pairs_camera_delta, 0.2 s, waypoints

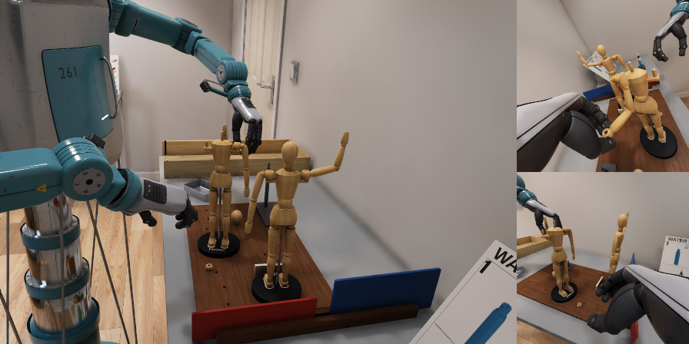R -170 89 704, -16 55 82, 98 -1 20, 33, tips 15 23 125, 24 71 126, 6 71 125. L -41 -59 1000, -17 97 16, -72 -23 66, 12, tips 15 -31 124, 24 -59 125, 7 -59 125. Base. Camera 1333, 6 -93 -36

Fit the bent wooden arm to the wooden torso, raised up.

R: position x=+0 y=+0 z=+0 grip=+1 thumb thumb_x=+0 thumb_y=+0 thumb_z=+0 index index_x=+0 index_y=+0 index_z=+0 middle middle_x=+0 middle_y=+0 middle_z=+0 | L: position x=-13 y=-17 z=-18 rotation rx=-0.8 ry=+8.5 rz=+3.7 grip=-12 thumb thumb_x=+1 thumb_y=-14 thumb_z=-4 index index_x=-1 index_y=+6 index_z=-2 middle middle_x=-1 middle_y=+7 middle_z=-3 | base forward=+0 left=+0 turn_left=+0.0
